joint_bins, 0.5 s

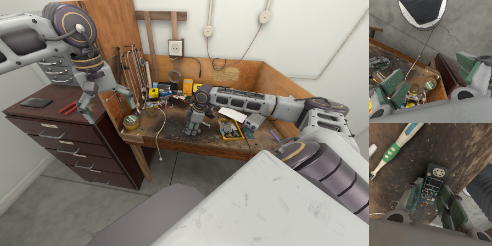R joints 20 77 -31 115 80 -75 -24, 490 -381 790, 13 17 -98, -81 58 0, 43. L joints 108 16 -88 90 -73 97 -105, 505 -55 1061, 0 0 -100, 0 100 0, 112. Torso joints 254. Camera 93 -50 1343, 58 -41 -70, -58 -81 0

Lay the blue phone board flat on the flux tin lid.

146 119 134 129 132 104 134 80 128 128 128 128 128 128 128 255 128
